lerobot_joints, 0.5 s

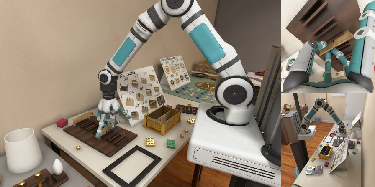R joints -1 33 110 0 37 13, 562 9 57, 0 0 -100, 98 -21 0, 20, tips 0 -18 147, 109 -35 132, 11 15 147, -10 14 147, -111 -36 131. Torso joints 665. Base. Camera 144 663 518, 35 -87 -35, -92 -38 5
{"j1.pos": -1.0, "j2.pos": 32.8, "j3.pos": 109.8, "j4.pos": 0.0, "j5.pos": 37.3, "j6.pos": 13.1, "grip.pos": 13, "thumb_x.pos": 0.0, "thumb_y.pos": -18.4, "thumb_z.pos": 147.0, "index_x.pos": 109.5, "index_y.pos": -35.2, "index_z.pos": 132.4, "middle_x.pos": 10.6, "middle_y.pos": 14.7, "middle_z.pos": 146.6, "ring_x.pos": -10.2, "ring_y.pos": 14.4, "ring_z.pos": 147.2, "little_x.pos": -111.0, "little_y.pos": -36.0, "little_z.pos": 130.9, "t1.pos": 665.1, "forward.pos": 0.0, "left.pos": 0.0, "turn_left.pos": 0.0}

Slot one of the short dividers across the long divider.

{"j1.pos": -1.1, "j2.pos": 32.8, "j3.pos": 110.0, "j4.pos": 0.0, "j5.pos": 37.1, "j6.pos": 13.2, "grip.pos": 5, "thumb_x.pos": 0.0, "thumb_y.pos": -12.0, "thumb_z.pos": 146.5, "index_x.pos": 113.2, "index_y.pos": -36.3, "index_z.pos": 128.5, "middle_x.pos": 8.1, "middle_y.pos": 11.2, "middle_z.pos": 146.6, "ring_x.pos": -6.7, "ring_y.pos": 9.9, "ring_z.pos": 147.2, "little_x.pos": -113.1, "little_y.pos": -36.6, "little_z.pos": 128.9, "t1.pos": 665.2, "forward.pos": 0.0, "left.pos": -0.2, "turn_left.pos": 0.0}
